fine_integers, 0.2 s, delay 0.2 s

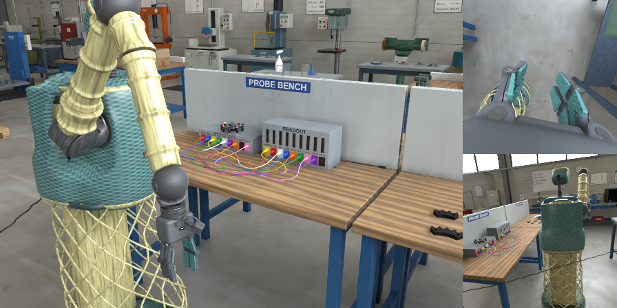R 635 -414 154, 8 -3 -100, -30 -96 0, 56. Base. Camera 1224 -1156 774, -48 82 -32, 87 50 -2
63535,-41392,15355,30891,-4674,1224,5575,0,0,0

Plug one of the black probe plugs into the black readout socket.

63769,-41379,15106,30884,-4673,1156,5574,6647,-2,-4
